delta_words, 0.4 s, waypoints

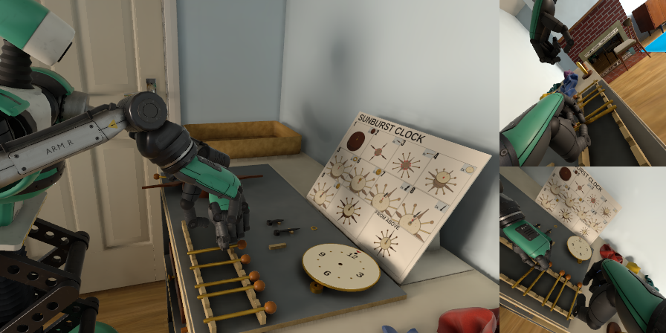R -48 292 501, -1 100 -1, 95 1 30, 8, tips 17 31 107, 18 64 108, 7 43 74, -10 40 66, -22 39 60. L -39 417 624, 12 93 -35, -29 37 89, 0, tips 18 -36 106, 19 -53 108, 7 -44 69, -10 -40 61, -21 -40 55. Base. Camera 457, 1 34 94, 100 -3 0

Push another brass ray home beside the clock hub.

R right 0 close 1i500501500m500500500r500499500l500500500 L up 22t500495498i501505497m500500495r500499495l500499497 B500500500
